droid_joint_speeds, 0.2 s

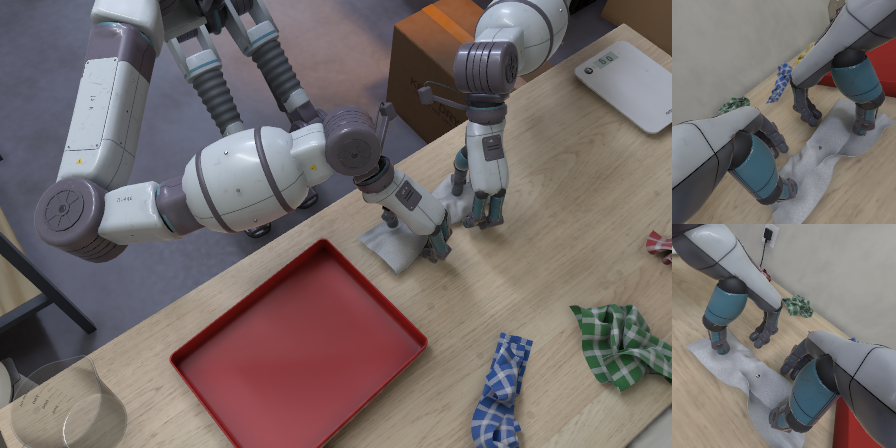R joints 108 44 -65 116 59 -79 51, 735 -64 886, -5 8 -100, 95 31 -2, 61, tips 21 17 153, 30 99 155, 6 99 155. L joints 111 43 -69 115 59 -77 53, 743 55 884, -4 -8 -100, -95 30 1, 47, tips 21 -24 154, 30 -92 155, 6 -92 154. Torso joints 279. Base. Camera 1069 -467 1790, -41 29 -87, 58 82 0

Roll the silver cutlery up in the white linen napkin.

[-0.04, 0.00, -0.01, 0.00, -0.04, 0.03, 0.00, 0.48, 0.000, 0.000, 0.000, 0.000, 0.000, 0.000, 0.000, 0.000, 0.000, -0.04, 0.00, -0.01, 0.00, -0.04, 0.02, 0.00, 0.60, 0.000, 0.000, 0.000, 0.000, 0.000, 0.000, 0.000, 0.000, 0.000, 0.000, 0.000, 0.000, 0.00]
